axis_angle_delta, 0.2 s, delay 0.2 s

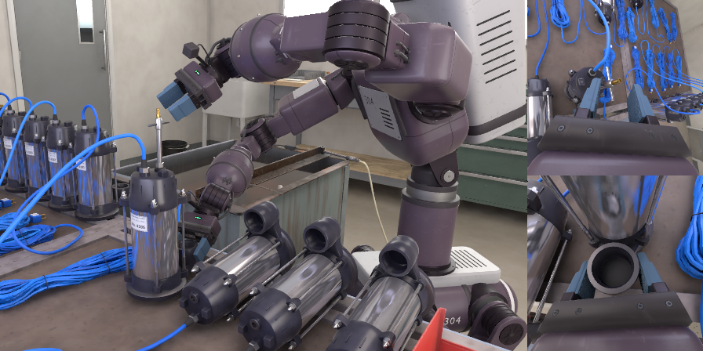R 743 115 59, 47 68 -55, 82 -57 1, 64. L 772 171 429, 79 16 -59, 44 -81 38, 44. Camera 768 1205 573, -19 -94 -28, -98 18 3

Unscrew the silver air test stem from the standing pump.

right position: 0.1 0.0 0.0; rotation: -0.22 -0.89 -0.41 0.4; gripper: 6.2
left position: 2.3 0.6 0.7; rotation: -0.43 0.90 0.04 34.6
